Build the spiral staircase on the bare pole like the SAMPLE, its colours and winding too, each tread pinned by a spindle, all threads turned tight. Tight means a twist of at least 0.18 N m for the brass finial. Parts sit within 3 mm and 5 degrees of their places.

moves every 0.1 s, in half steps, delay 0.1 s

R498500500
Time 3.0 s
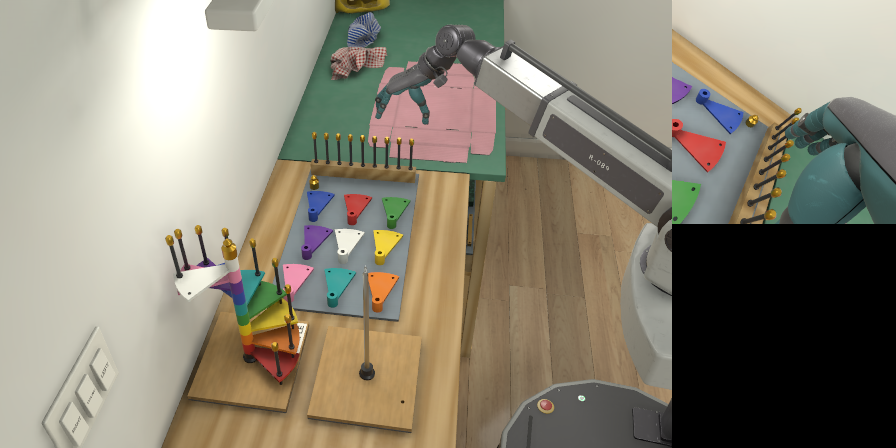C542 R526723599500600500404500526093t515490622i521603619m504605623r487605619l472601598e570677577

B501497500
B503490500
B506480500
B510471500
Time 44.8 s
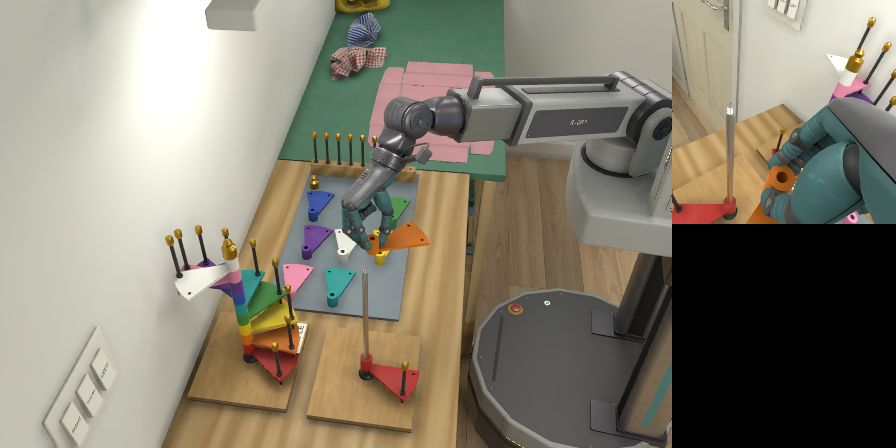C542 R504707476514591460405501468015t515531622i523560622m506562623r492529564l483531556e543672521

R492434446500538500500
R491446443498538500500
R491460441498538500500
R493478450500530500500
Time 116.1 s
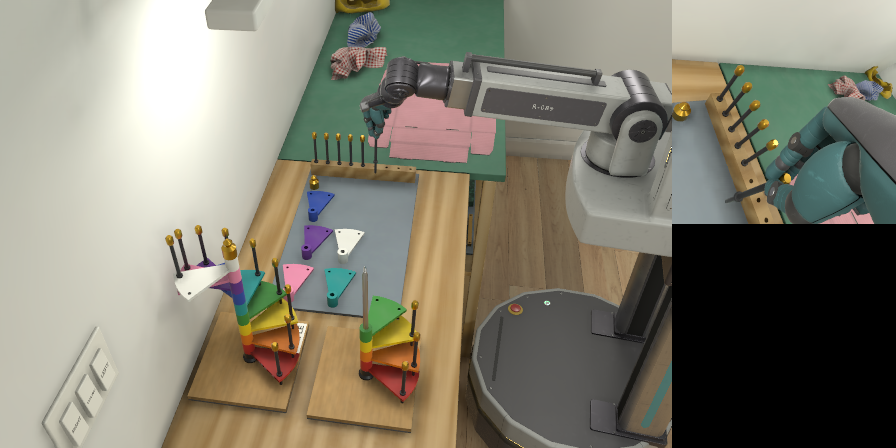C542 R510735599504600500455502589001t516539621i523550620m506560623r492528565l483531557e548688577

R500482400500474498500
R500484400500474498500
R500484400500472498500
R500484400500472498500
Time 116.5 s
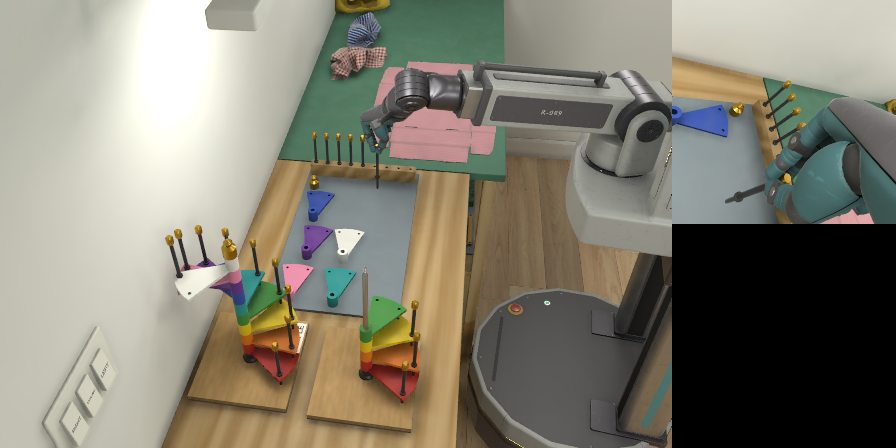C542 R510731577505600503438501579001t516539621i523550620m506560623r492528565l483531557e552685561

R500482400500474498500
R502482399498474498500
R504482401498472498500
R504484401498472498500
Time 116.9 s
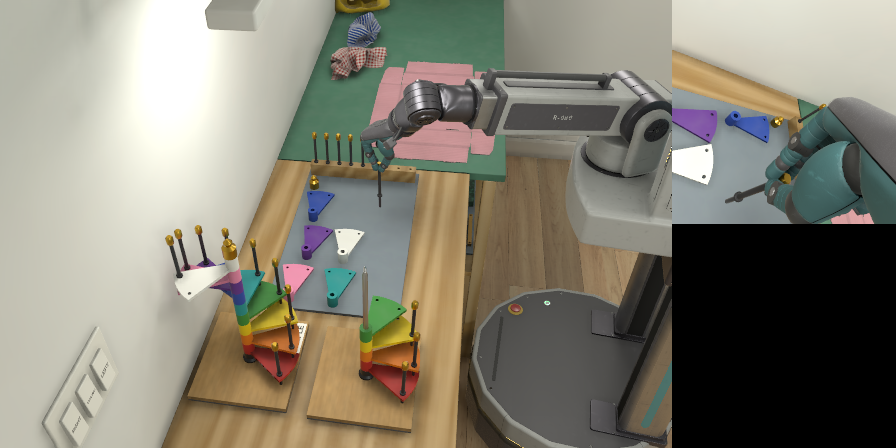C542 R511727557506600504425502566001t516539621i523550620m506560623r492528565l483531557e555682546

R506482400498474500500
R506482400498474500500t498510496r499501498l501500500
R508480402498474500500
R508480402498474498500
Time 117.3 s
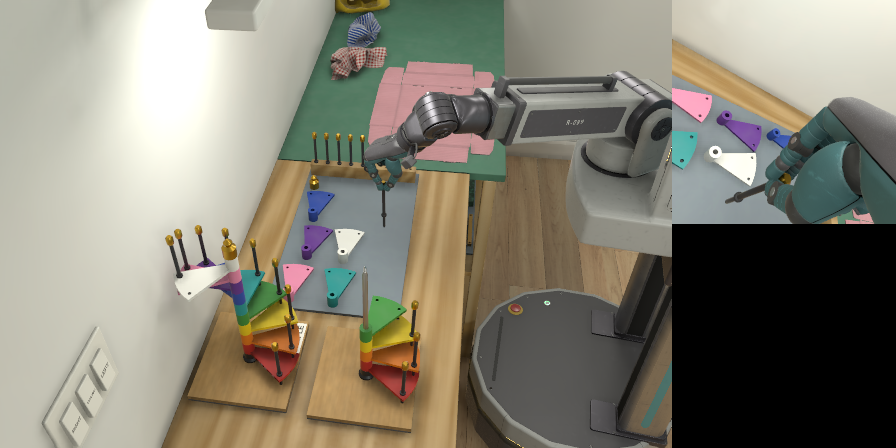C542 R512723532505600506412502548001t515539621i523550620m506561623r492529565l483531557e558678532

R508480402498476498500
R508480402496476501500
R511480403496476501500
R513480403496476501500
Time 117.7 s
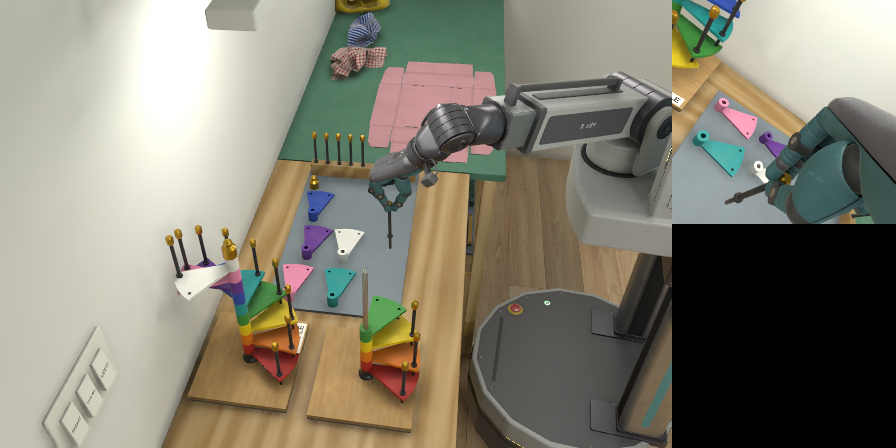C542 R515719513504600506406502533001t515539621i523550620m506561623r492529565l483531557e560674518

R512480401496476499500
R510482401496476499500
R508486402494476501500
R509494404494474501500
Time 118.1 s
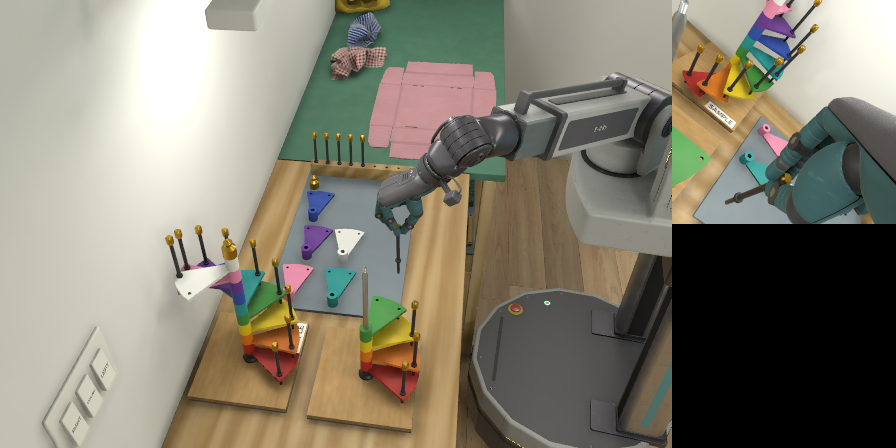C542 R518714488503600504401502513001t515539621i523550620m506561623r492529565l483531557e563671504

R507500412494474499500
R501510442494476499500t499509497m499490496r500500498
R498516474494482499500
R497512495
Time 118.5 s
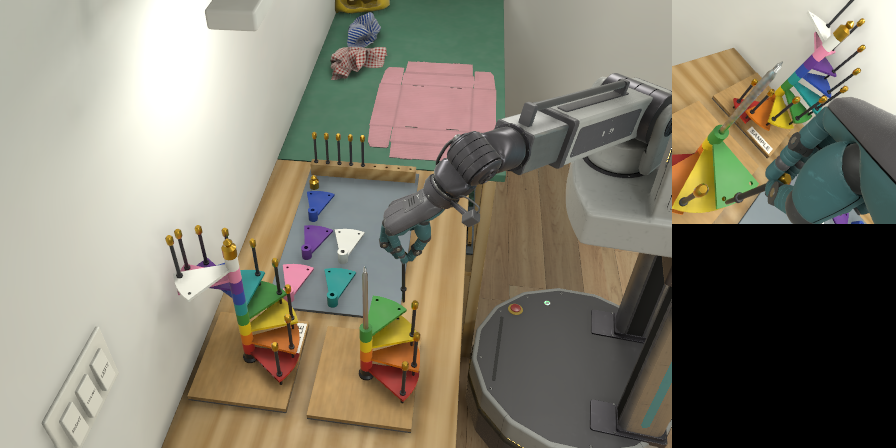C542 R519715472502600502400502495001t515539622i523550620m506560623r492529565l483531557e563670493

hold
hold
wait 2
R495506503
R491510506500498500500
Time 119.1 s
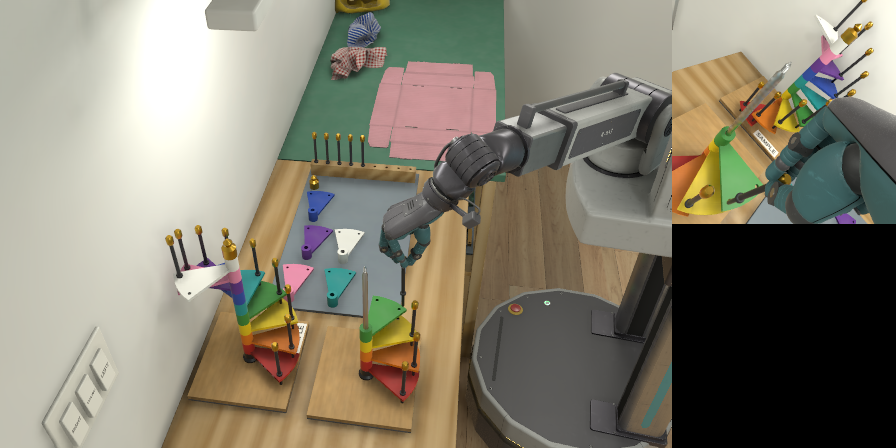C542 R519716471502600500400502493001t515539622i523549619m506560623r492529564l483531557e563672494

R489512507
R491510506
R495506505
hold
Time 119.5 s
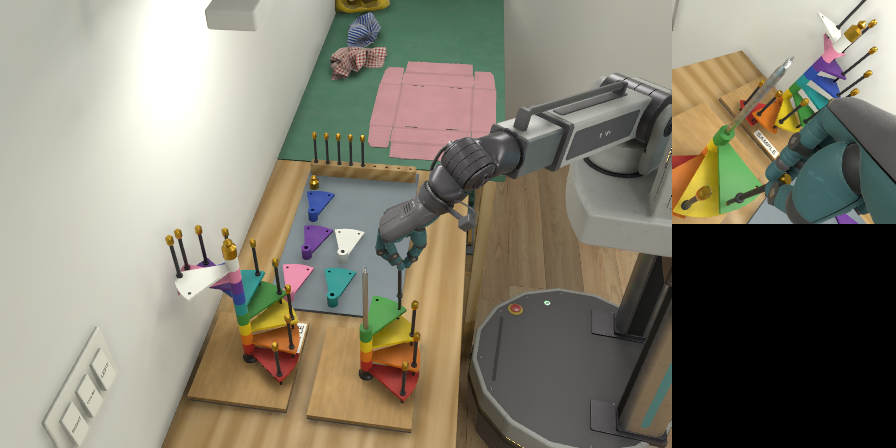C542 R517719472502600500400502492001t515539622i523549619m506560623r492529564l483531557e562674495

R498500502
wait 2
R499502504
R497506505
R497508503
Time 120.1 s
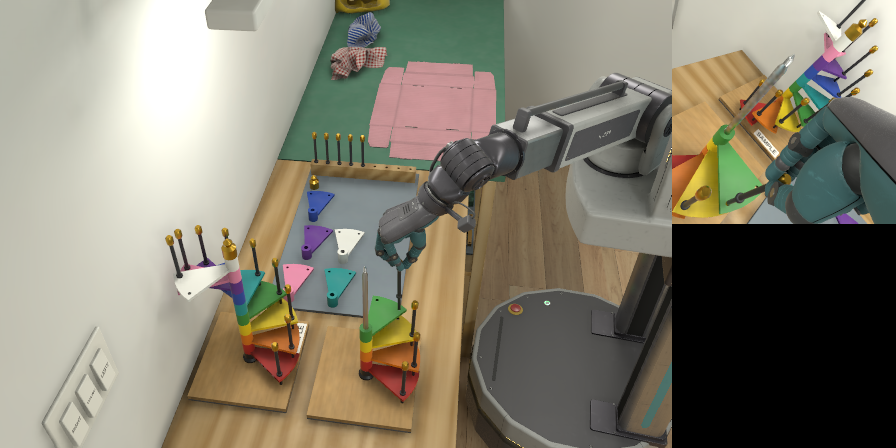C542 R517719472502600501400502492001t515539622i523549619m506560623r492529564l483531557e562674495

R498506502
hold
hold
hold
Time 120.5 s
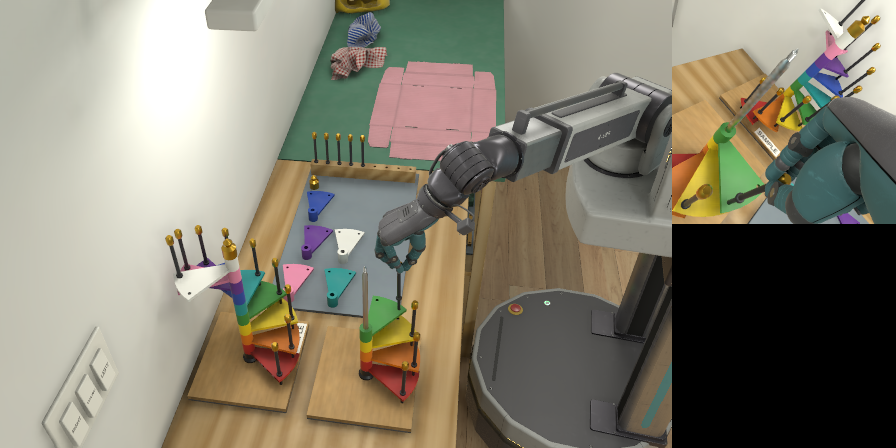C542 R517721472502600501400502492001t515539622i523549619m506560623r492529564l483531557e562675495

hold
R498506502
R497514503
R497518503t498509496
R497518505
R499516504
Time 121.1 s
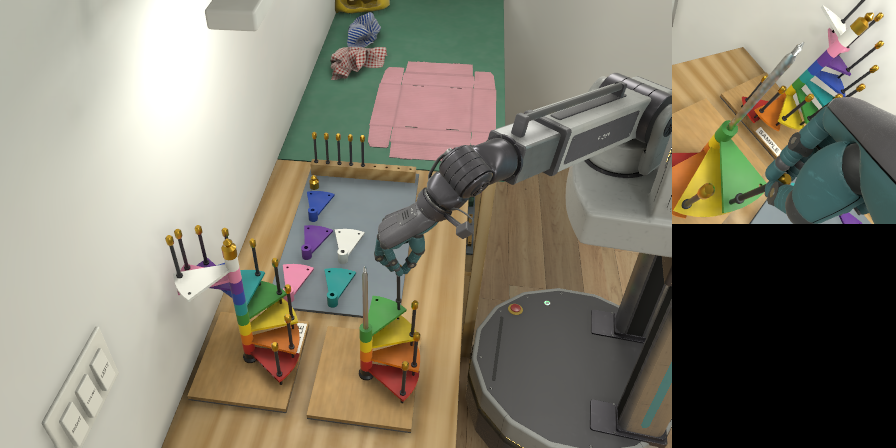C542 R517723472502600500400502492001t515539622i523549619m506560623r492529564l483531557e561677495

R498512502
R498506502
hold
hold
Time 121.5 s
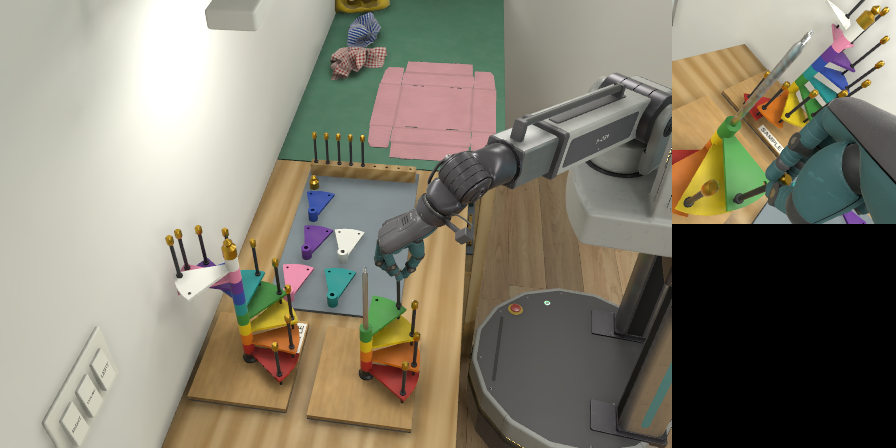C542 R517726472502600501400502492001t515539621i523549619m506560623r492529564l483531557e562680495

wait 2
R495502503
R493504504
R495504503
R498504502
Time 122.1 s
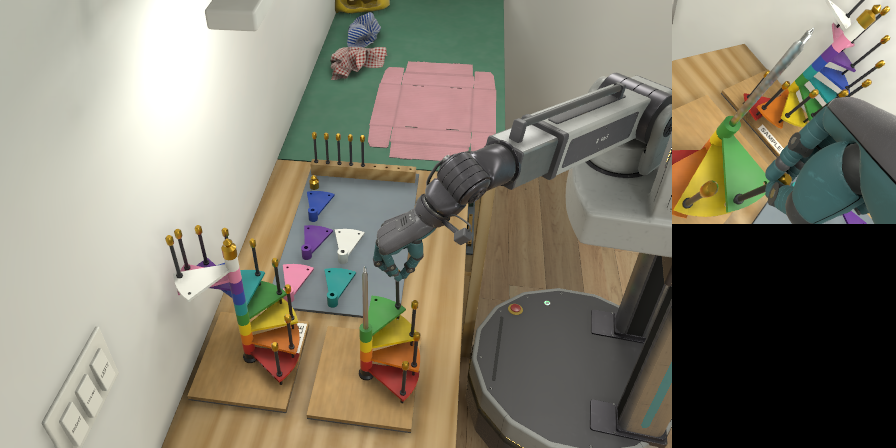C542 R516726472502600500400502492001t515539621i523549619m506560623r492529564l483531557e561680495

R498506502
R498506502
R504506499
R507504494
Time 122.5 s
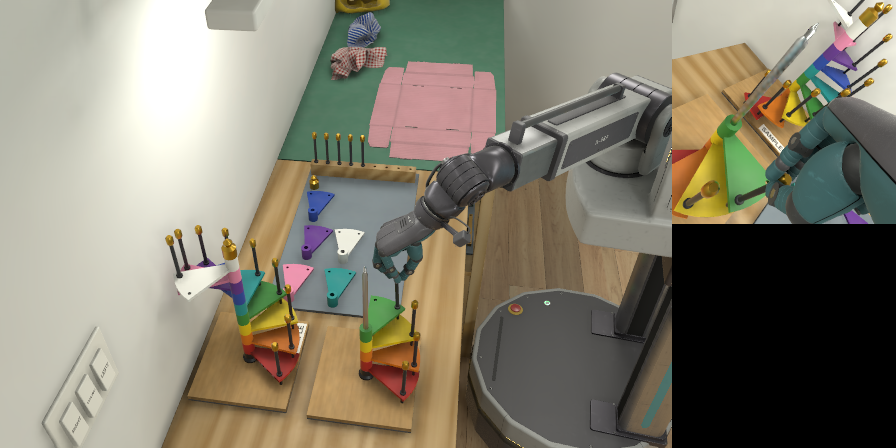C542 R516728472502600500400502492001t515539621i523549619m506560623r492529564l483531557e561681495

R505502497
hold
hold
hold
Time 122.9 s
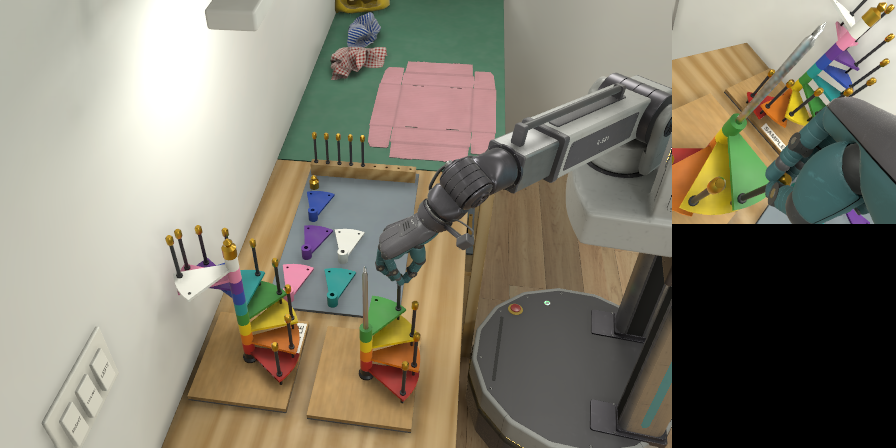C542 R518728471502600501400502492001t515539621i523549619m506560623r492529564l483531557e562682494

hold
R498500502t499505499i500499500m500495498r500500499l500500501
R498498502t500501500i500501500m500501500r500500501l500500501
Rt500499500r499500500l501500500
Rr500500499l501500500
Rt500499499i500501500m500500499r500500499
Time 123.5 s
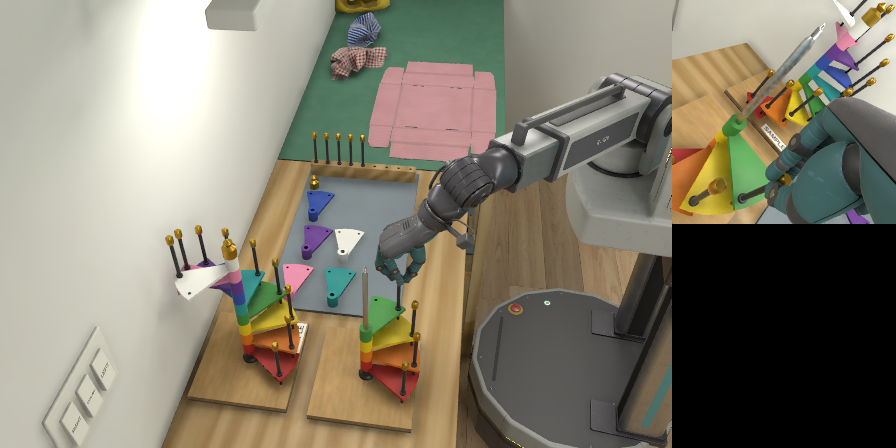C542 R518728471502600501400502492003t515538622i523550620m505562623r492529565l483531557e562682494

Rt500499500i500502501m500501500
Rt500495500i500505502m500505500r500500501l500500501
Rt500492500i501513503m500509500r500500504l499500505
Rt500489500i501516502m500510500r499502509l500499507
